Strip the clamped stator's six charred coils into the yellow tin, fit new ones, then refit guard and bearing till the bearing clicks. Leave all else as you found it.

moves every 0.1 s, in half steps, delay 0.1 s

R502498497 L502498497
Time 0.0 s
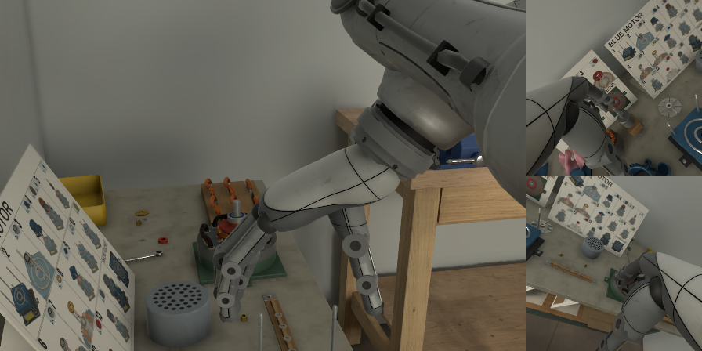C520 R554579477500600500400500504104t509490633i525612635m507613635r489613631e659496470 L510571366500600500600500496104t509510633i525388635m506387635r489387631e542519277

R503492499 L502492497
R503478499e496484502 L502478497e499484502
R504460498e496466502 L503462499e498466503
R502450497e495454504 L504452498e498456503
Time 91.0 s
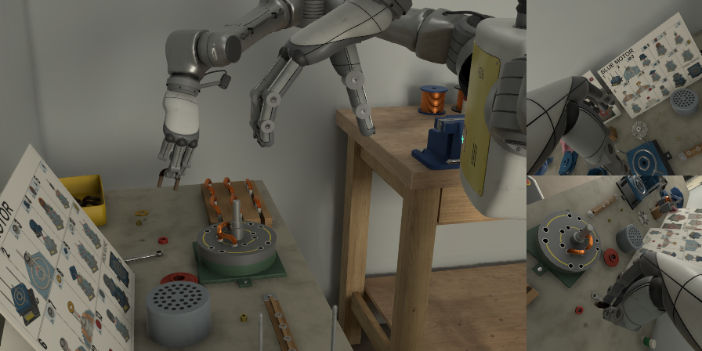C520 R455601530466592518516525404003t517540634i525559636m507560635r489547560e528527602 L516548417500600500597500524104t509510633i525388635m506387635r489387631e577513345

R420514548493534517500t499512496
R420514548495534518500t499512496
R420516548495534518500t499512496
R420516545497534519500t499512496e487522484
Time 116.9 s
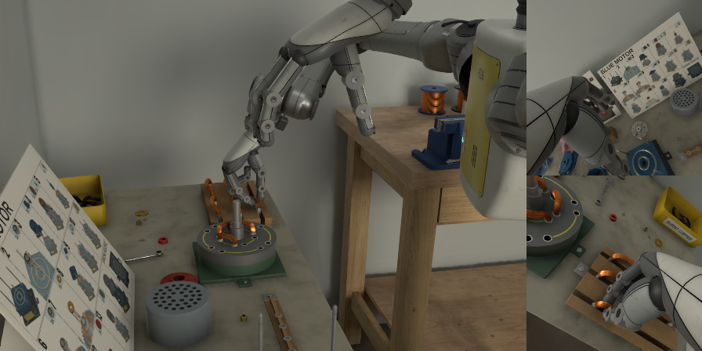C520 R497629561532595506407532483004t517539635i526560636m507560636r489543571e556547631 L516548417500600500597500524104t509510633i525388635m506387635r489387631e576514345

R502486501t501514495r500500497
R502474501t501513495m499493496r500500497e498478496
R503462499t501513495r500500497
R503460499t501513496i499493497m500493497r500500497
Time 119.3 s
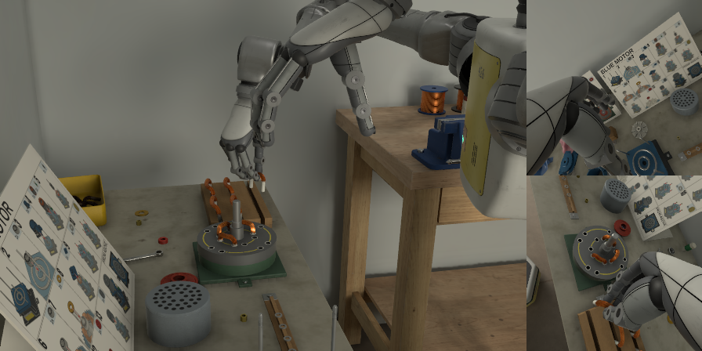C520 R497607542521594528443535426003t517540634i526560635m507559636r489546561e546532622 L516548417500600500597500524104t509510633i525388635m506387635r489387631e576513345

R506486461500462500500t500513496i499494498
R506484461500462500500t500513496
R506484461500462500500t500514495
R506484461503462499500t500514495
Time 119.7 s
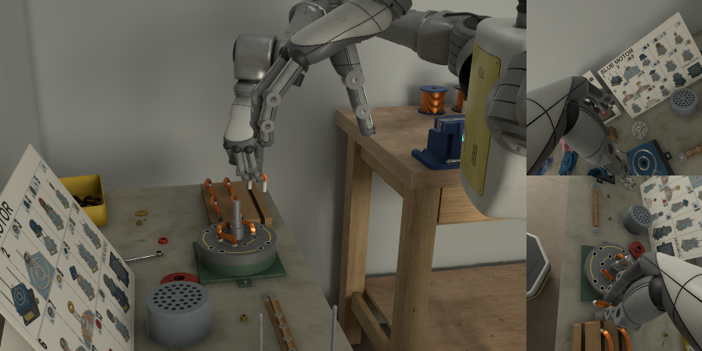C520 R498604534512594533466535413003t517540634i526560635m507559636r489546561e540531617 L516548417500600500597500524104t509510633i525388635m506387635r489387631e576513345

R506486461503462499500t500514495
R505484463500462500500t500513496
R505484463500462500500t500513496
R505484463500460500500t500513496e473490461
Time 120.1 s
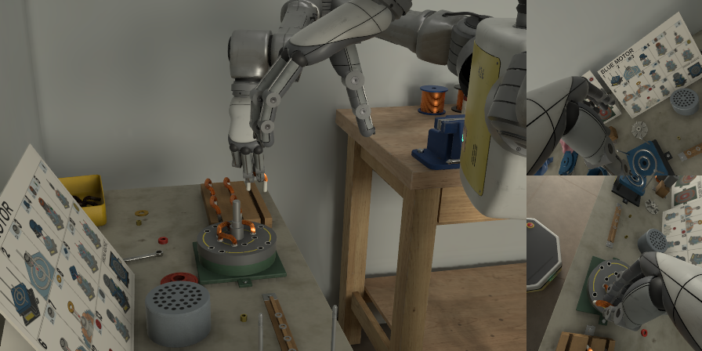C520 R498601526502593536491536407003t517540634i526560635m507559636r489546561e534530610 L515548417500600500597500524104t509510633i525388635m506387635r489387631e576513345

R506486461500460500500t500513495
R508486462502462501500t500513495
R508486462502462501500t500513495
R508486462500462500500t500513496
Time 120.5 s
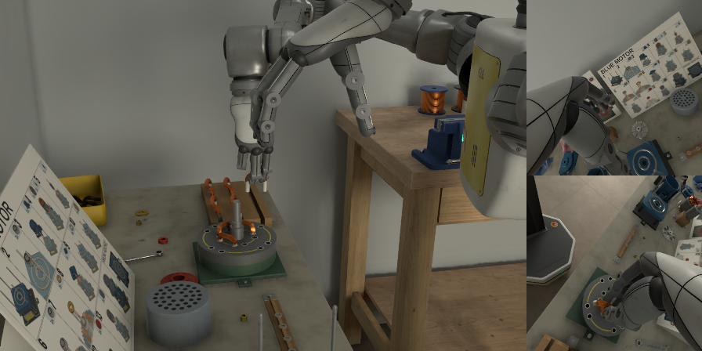C520 R498599518491593536518538409003t517540634i526560635m507559636r489546561e529528602 L516548417500600500597500524104t509510633i525388635m506387635r489387631e576513345

R505490463500462500500t500513496
R505492463502462501500t500513496
R506496466502462501500t500513496
R507500471502462501500t500513496
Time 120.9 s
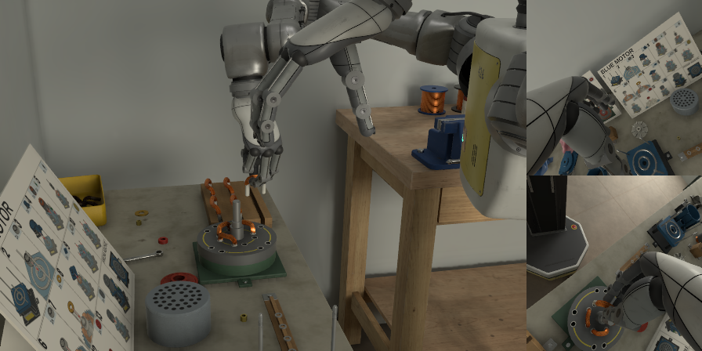C520 R498597509481592533543538418003t517540634i526560635m507559636r489546561e524529594 L516548417500600500597500524104t509510633i525388635m506387635r489387631e576513345

R505508477500462500500t500513496
R505516484499462502500t500514495e485514471
R507526490501460503500t500514495e488516478
R505532496501460503500t500513495e491520485
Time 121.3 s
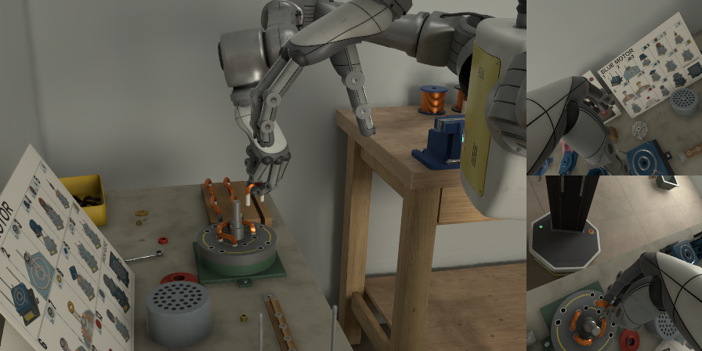C520 R499599504472592527563539433003t517540634i526560635m507559636r489546561e520531588 L516548417500600500597500524104t509510633i525388635m506387635r489387631e576513345

R504540501500466500500t500513496
R503550502500476500500t500513496
R503554502500486500500t500513496
R503548502t500513495
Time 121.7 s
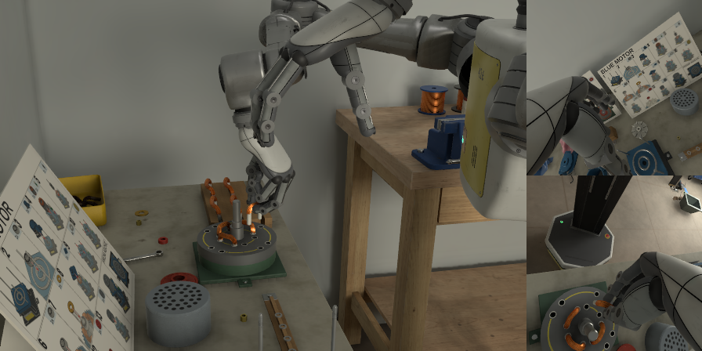C520 R499609504466592520577539449003t517540634i526560635m507559636r489546561e519536586 L516548417500600500597500524104t509510633i525388635m506387635r489387631e576513345

R503536502t500513495
R502518501t500513496
Rt500513496
Rt500513496
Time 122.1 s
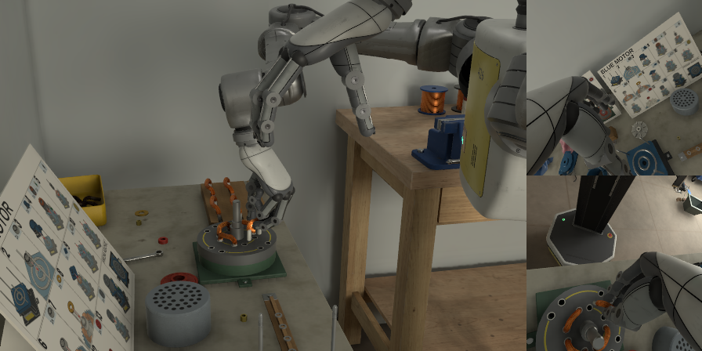C520 R499616504466592520577539450003t517540634i526560635m507559636r489546561e518542585 L516548417500600500597500524104t509510633i525388635m506387635r489387631e576513345

Rt500513496
R503498502t500513496
Rt500513495
R499500504t500513495
R495504508502498501500t500513495
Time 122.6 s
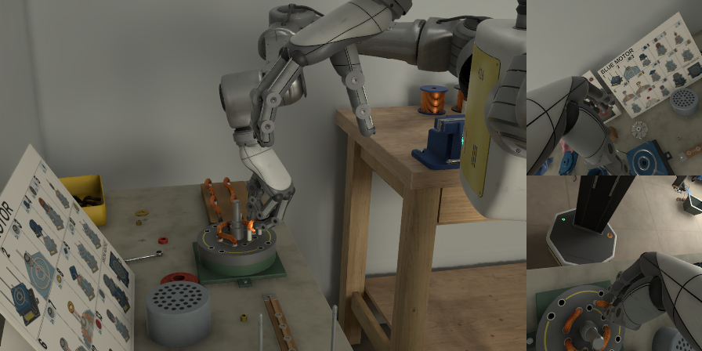C520 R499616504466592520577539450003t517540634i526560635m507559636r489546561e518542585 L516548417500600500597500524104t509510633i525388635m506387635r489387631e576513345

R492506509t500513496
R492508509t500513496
R496508507t500513496
R499508504t500513496
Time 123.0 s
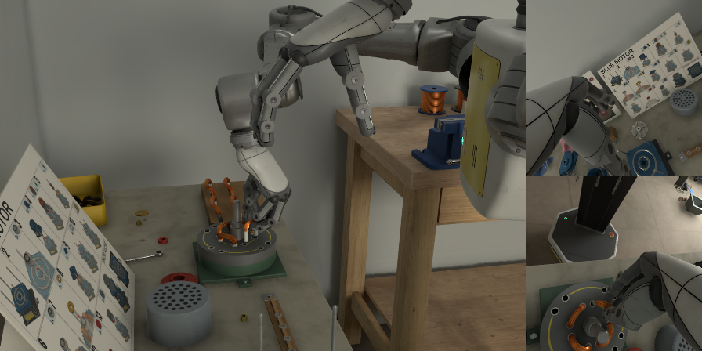C520 R497617505466592520577540451003t517540634i526560635m507559636r489546561e518543585 L516548417500600500597500524104t509510633i525388635m506387635r489387631e576513345

R503508502t500513496
R504508501t500513496
Rt500513496
R502502501t500513495
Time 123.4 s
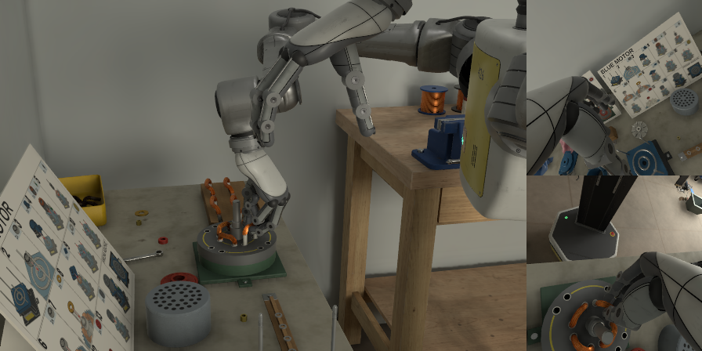C520 R497619505466592520577540451003t517540634i526560635m507559636r489546561e518544586 L516548417500600500597500524104t509510633i525388635m506387635r489387631e576513345

Rt500513495
Rt500513495
Rt500513496
R503502502t500513496
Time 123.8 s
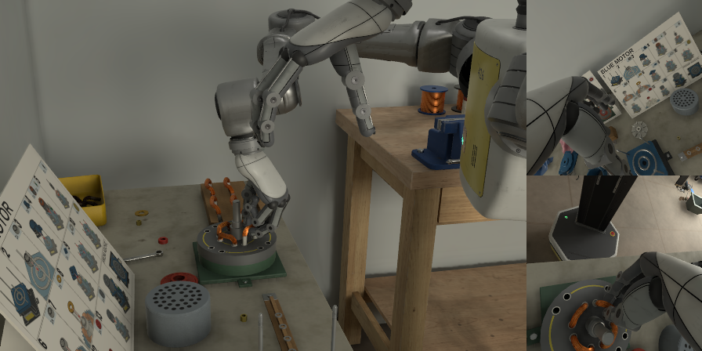C520 R497620505466592520577540451003t517540634i526560635m507559636r489546561e518544585 L516548417500600500597500524104t509510633i525388635m506387635r489387631e576513345

R503510502t500513496
R502514501t500513496
R502512501t500511496i498495498m499495497
R502508501t500505499i499498500m500498499
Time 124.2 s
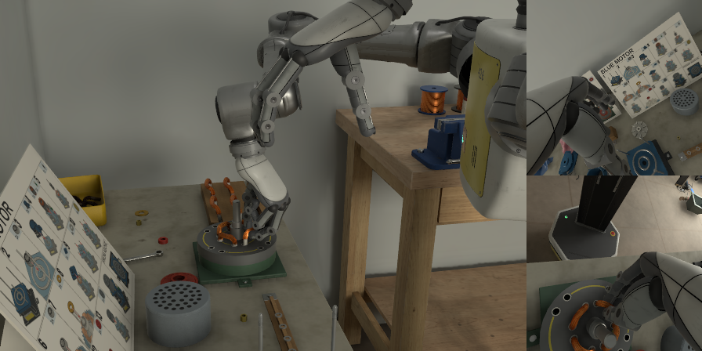C520 R497622505466592520577540451003t517540634i526560635m507559636r489546561e518546585 L516548417500600500597500524104t509510633i525388635m506387635r489387631e576513345

Rt500499500i501500500m500501500
R502500501i501500500
Ri500501500m500501500
Rt500500499i500502500m500501500
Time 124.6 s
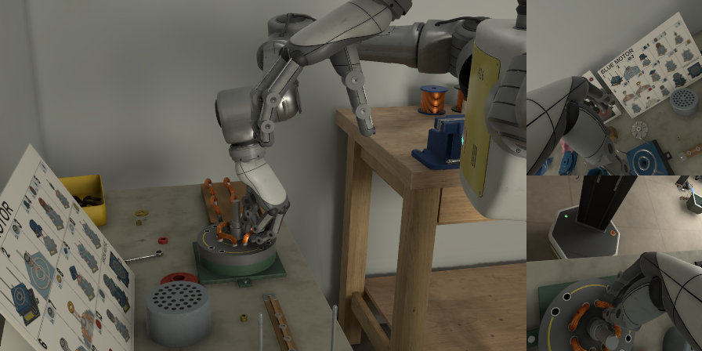C520 R497623505466592520577540451006t516538635i527561636m507560636r489546561e518546585 L516548417500600500597500524104t509510633i525388635m506387635r489387631e576513345

Rt500498500i500503500m500502500
Rt499494500i500506500m500507500r500499502
Rt499495500r500499505
Ri499503500r500497507
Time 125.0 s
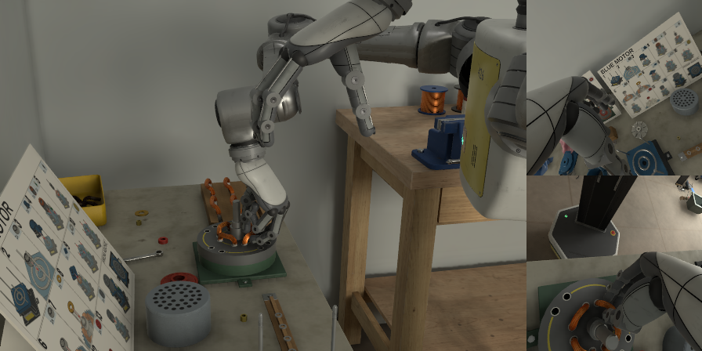C520 R497623505466592520577540451011t516536634i526564636m507564636r489546561e518546585 L516548417500600500597500524104t509510633i525388635m506387635r489387631e576513345

Rr500498507
R501484503t499497501r500499505
R502462504r500500503
R502432504t499497501e502456501
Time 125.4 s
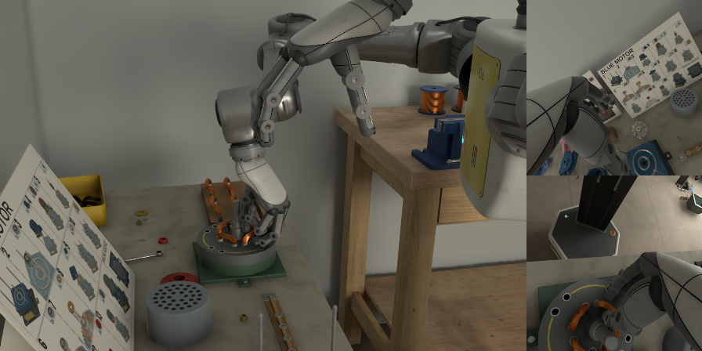C520 R497622505466592520577540451017t516535634i526567636m507568636r489543569e518546585 L516548417500600500597500524104t509510633i525388635m506387635r489387631e576513345

R502410504t500501500i500499500m500499500r500500501e503440499
R499420509500512500500
R495450516500526500500
R489476528500536500500
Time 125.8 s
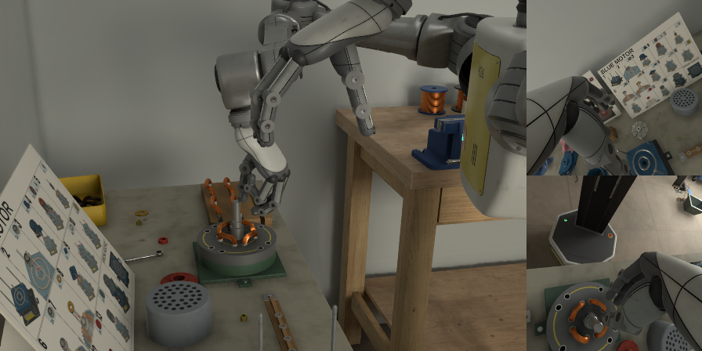C520 R496606506466592521576540448017t516533635i526567636m507567636r489544571e519535587 L516548417500600500597500524104t509510633i525388635m506387635r489387631e576513345

R485488538500540500500
R484496542498540499500
R485500545498540499500
R483502548500540500500
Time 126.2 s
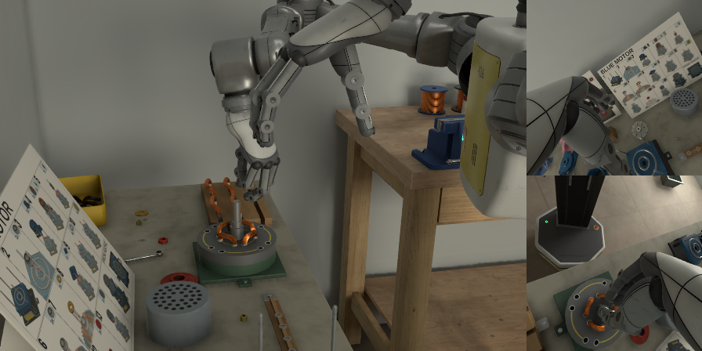C520 R493603513473592529559540430017t516534635i526566636m507567636r489544571e522533593 L515548417500600500597500524104t509510633i525388635m506387635r489387631e576513345

R483506548500538500500
R481508547500538500500e520498532
R483508548500538500500e519498529
R484508547500540500500e519500529
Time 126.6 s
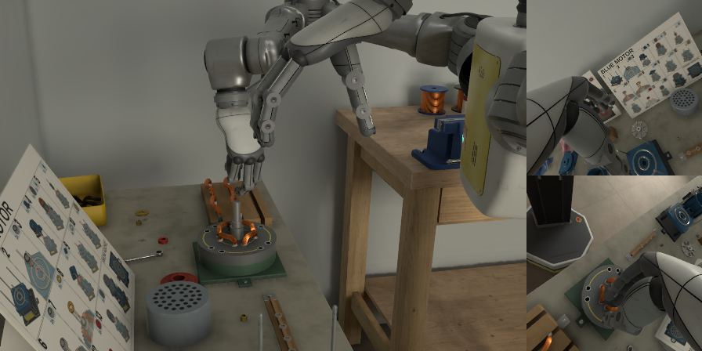C520 R490605523483592535537539416017t516534635i526566636m507567636r489544571e527534601 L516548417500600500597500524104t509510633i525388635m506387635r489387631e576513345

R484510547500540500500
R481512547498538499500
R483512548498538499500
R481510547499538502500
